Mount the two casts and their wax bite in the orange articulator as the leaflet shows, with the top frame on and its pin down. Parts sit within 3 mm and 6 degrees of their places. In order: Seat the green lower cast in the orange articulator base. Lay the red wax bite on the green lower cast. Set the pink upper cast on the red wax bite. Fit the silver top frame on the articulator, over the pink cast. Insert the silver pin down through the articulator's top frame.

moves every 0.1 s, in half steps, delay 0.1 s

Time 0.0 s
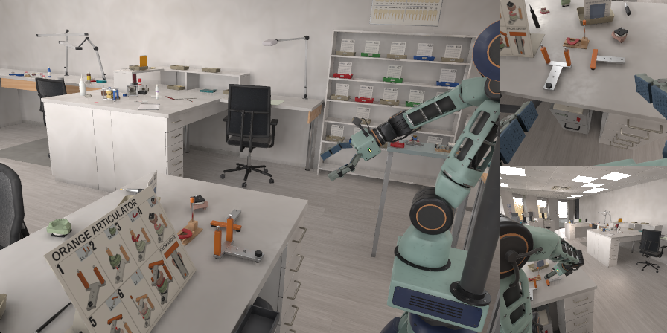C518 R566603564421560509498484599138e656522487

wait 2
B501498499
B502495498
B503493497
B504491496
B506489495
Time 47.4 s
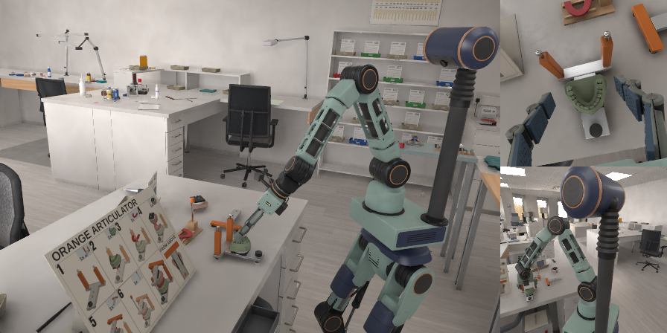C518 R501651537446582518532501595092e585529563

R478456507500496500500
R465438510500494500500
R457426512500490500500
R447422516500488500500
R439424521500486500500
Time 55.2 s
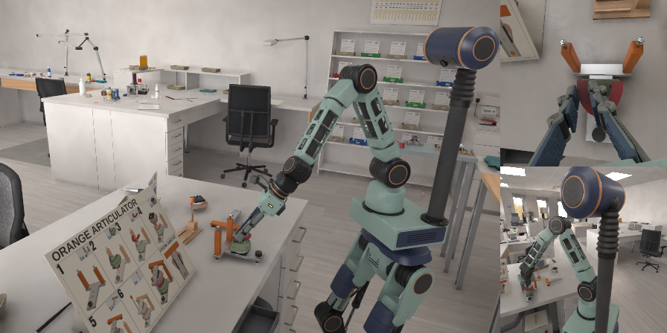C518 R499653532443582503506500600017e584529565

R500508500
R500508500
R500508500
hold
R500502500
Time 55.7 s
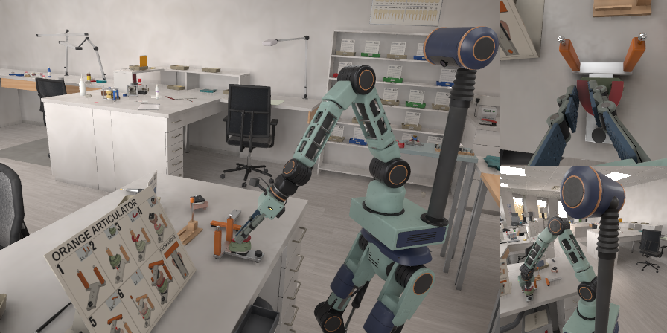C518 R498655532443582503506500600017e583530564

hold
hold
R500500500500500500510
hold
hold
hold
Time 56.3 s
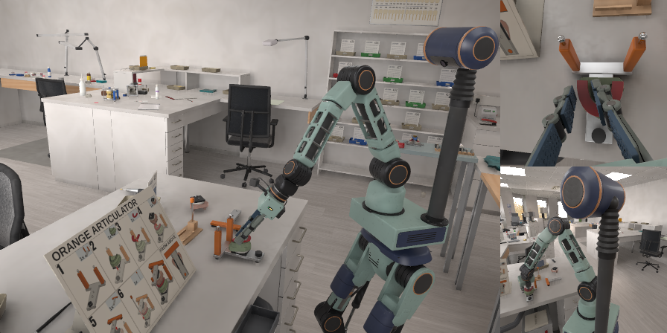C518 R499655532443582503506500600027e583530564

R502492500
R506480500
R514466499
R520454499
R520450499
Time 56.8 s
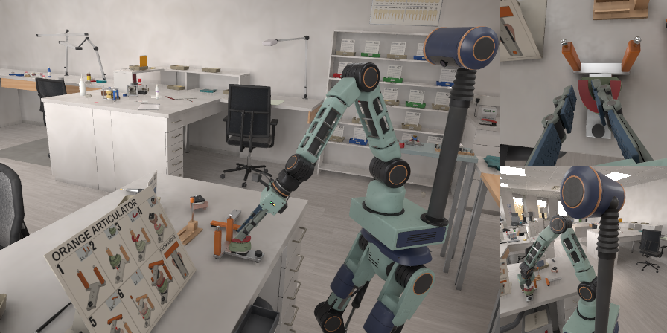C518 R501648532443582503506500600027e589526566

R516454499
R510468498
R506486498
hold
hold
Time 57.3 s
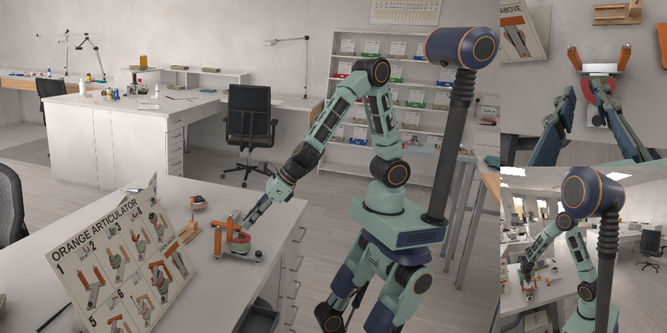C518 R504641532443582503506500600027e595523569

R491488518500496500540
R482474537500494500540
R473474563500492500540
R466484579500490498540
R460490592500488498540
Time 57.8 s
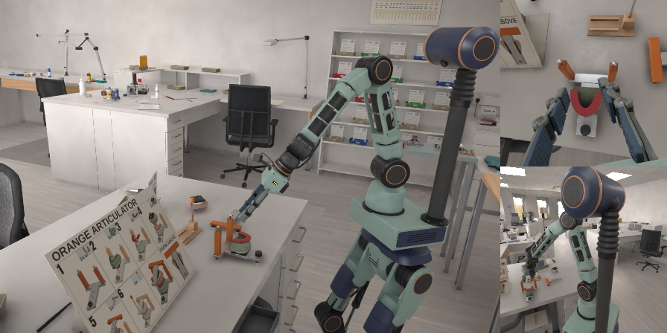C518 R499636544443582500500500600061e598522575

R457494598500486498540
R460498596500484498534
R460500596500482498500
R459500598502482498500
R459502602502482498500e479534615
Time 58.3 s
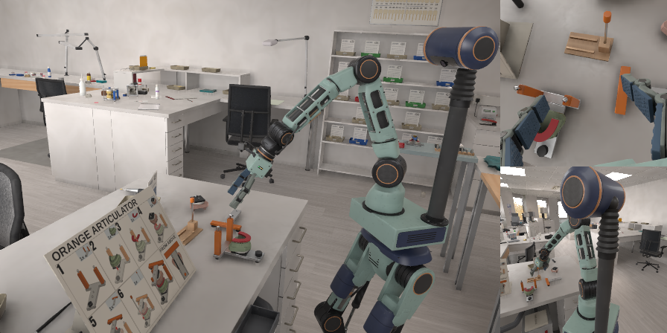C518 R487635570446584492485500599109e593525595

R459506600500482498500e480550633
R457508602500482498500e484564637
R457510600500482498500e486572622
R459514598502482498500e487574604
R459520598502482500500e484578587
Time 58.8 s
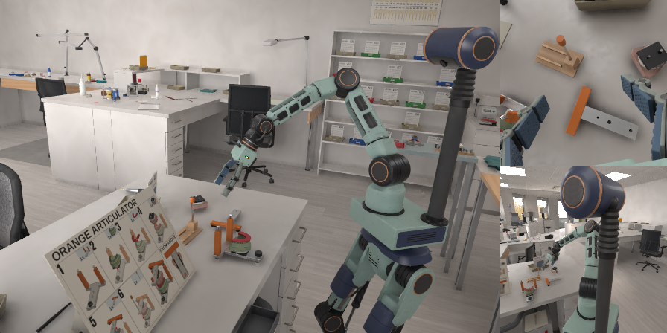C518 R475637598450585483468500595109e589543629

R460524596500484500500
R460526594500486498500
R460530590502486498500
R462534582502488500500
R469534575502490500500
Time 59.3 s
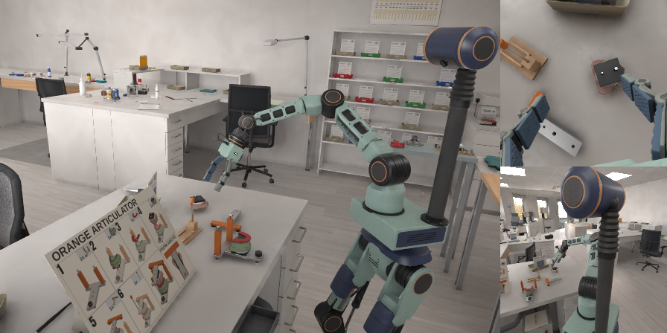C518 R464645623454586476455501589109e582565645

R475528559502494500500
R482520539502496500500
R491510520
R496504506
hold
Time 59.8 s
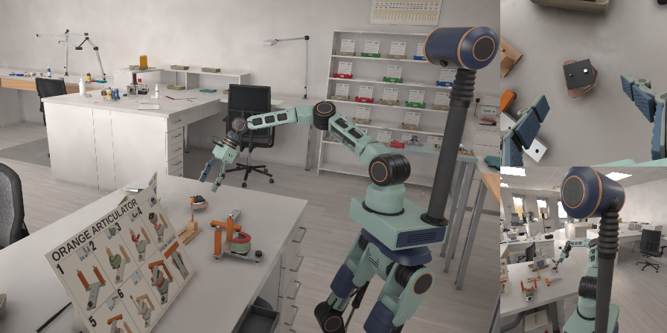C518 R460650633456586474451501587109e578575647

hold
R492518492500500502478
R483538483
R477552479
R477550483
